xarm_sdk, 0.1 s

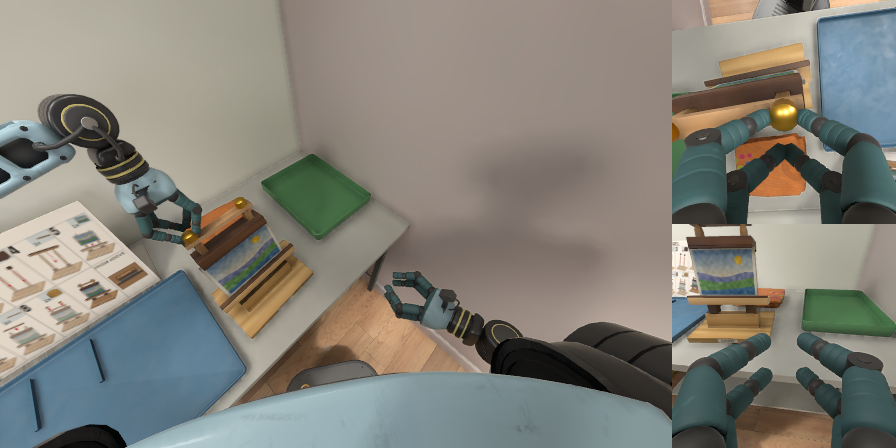R 297 -184 166, 71 67 -21, 68 -73 0, 22, tips 19 -19 131, 19 19 131, -19 19 131, -19 -19 131. L 439 253 315, -17 -15 -97, -49 87 -5, 19, tips 19 17 129, 19 -18 130, -19 -4 130, -19 6 131. Base. Camera 124 -11 696, 58 -10 -81, -17 -99 0
right.set_servo_cartesian([296.9, -184.2, 166.0, -179.1, -77.6, 42.2])
right.set_gripper_position(166)
right.move_thumb(18.6, -18.9, 130.6)
right.move_index(18.6, 19.2, 130.9)
right.move_middle(-18.6, 19.3, 131.1)
right.move_ring(-18.6, -19.1, 130.8)
left.set_servo_cartesian([438.8, 253.0, 315.1, -176.9, -12.8, -151.6])
left.set_gripper_position(145)
left.move_thumb(19.2, 17.2, 129.4)
left.move_index(18.6, -18.0, 130.1)
left.move_middle(-18.6, -3.6, 130.5)
left.move_ring(-18.6, 5.5, 130.8)
base.move(0.0, 0.0, 0.0)

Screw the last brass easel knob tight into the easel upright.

right.set_servo_cartesian([296.7, -184.3, 166.0, -179.4, -77.6, 42.5])
right.set_gripper_position(168)
right.move_thumb(18.6, -19.0, 130.6)
right.move_index(18.6, 19.1, 131.6)
right.move_middle(-18.6, 19.4, 131.3)
right.move_ring(-18.6, -18.6, 130.9)
left.set_servo_cartesian([439.0, 244.1, 316.4, -171.8, -10.7, -176.9])
left.set_gripper_position(33)
left.move_thumb(19.0, -10.5, 114.2)
left.move_index(18.6, 23.3, 102.2)
left.move_middle(-18.6, 36.3, 94.8)
left.move_ring(-18.6, -35.2, 94.9)
base.move(0.0, -0.1, 0.0)
